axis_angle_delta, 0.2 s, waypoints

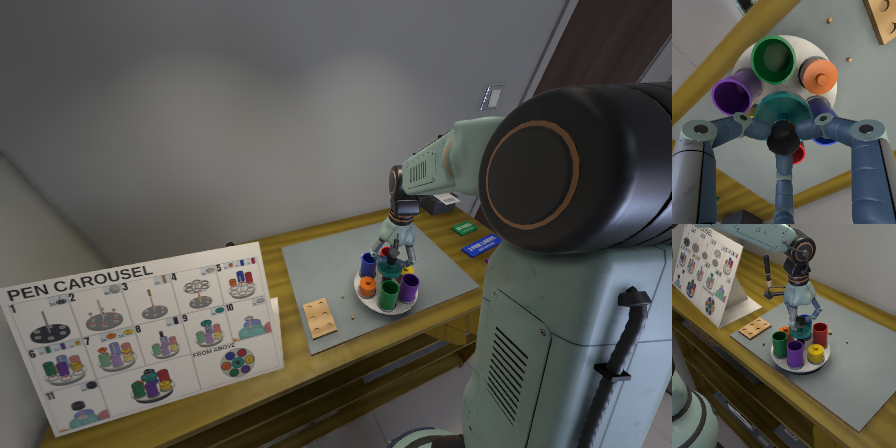R 400 -137 164, 1 0 -100, 93 35 1, 28, tips 0 -23 132, 19 11 132, -19 11 132. Base. Camera 51 178 649, 72 -30 -62, -38 -93 0

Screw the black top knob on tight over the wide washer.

position: -0.1 -0.1 0.0; rotation: 0.01 0.02 -1.00 27.5; gripper: 1.4; thumb: 0.0 0.2 -0.1; index: -0.5 -0.2 -0.3; middle: 0.5 -0.4 -0.3
base: 0.0 0.0 0.0
